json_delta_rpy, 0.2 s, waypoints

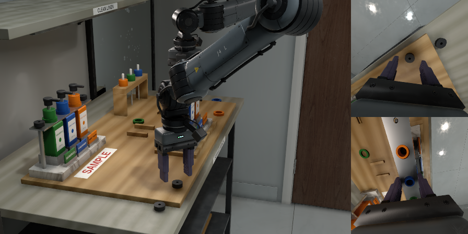R 252 -69 180, 0 1 -100, -100 -1 0, 44. L 182 253 54, 0 0 -100, 70 71 0, 57. Base. Camera -126 1246 580, 28 -90 -34, -96 -30 0

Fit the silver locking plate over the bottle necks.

{"right": {"position": {"x": 0.3, "y": -1.0, "z": -4.0}, "rotation": {"roll": -0.5, "pitch": 0.1, "yaw": 0.3}, "grip": 0.36}, "left": {"position": {"x": 0.1, "y": -0.1, "z": 0.0}, "rotation": {"roll": 0.1, "pitch": 0.0, "yaw": -0.2}}, "base": {"forward": 0.0, "left": -0.2, "turn_left": 0.0}}
